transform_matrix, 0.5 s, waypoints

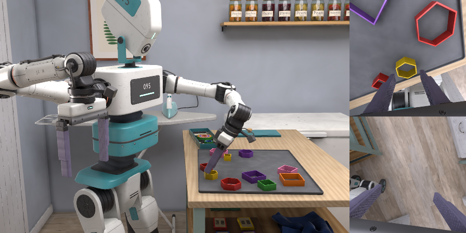R 308 -522 1096, 0 0 -100, 0 -100 0, 128. L 387 87 910, -45 -6 -89, 14 -99 0, 60. Base. Camera 975 -1213 1418, -49 85 -21, 87 50 -1
right matrix: 1.000 0.000 0.000 0.308 0.000 -1.000 0.000 -0.522 0.000 0.000 -1.000 1.096; gripper: 0.128
left matrix: 0.881 0.145 -0.451 0.387 0.130 -0.989 -0.064 0.087 -0.455 -0.002 -0.890 0.910; gripper: 0.060
base: 0.000 0.000 0.000

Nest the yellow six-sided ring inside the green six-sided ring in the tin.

left matrix: 0.881 0.146 -0.449 0.387 0.131 -0.989 -0.064 0.087 -0.454 -0.003 -0.891 0.896; gripper: 0.045
